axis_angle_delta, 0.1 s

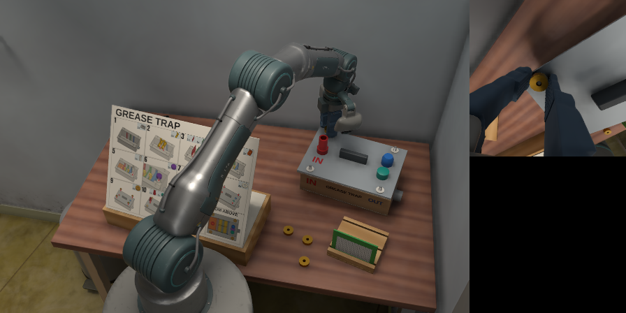R 469 -529 137, 0 0 -100, -100 -7 0, 27. Base. Camera -573 -78 1197, 69 -10 -72, -20 -98 -6

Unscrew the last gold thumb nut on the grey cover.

position: 0.0 -0.4 0.0; rotation: -0.02 0.00 1.00 18.5; gripper: 2.3
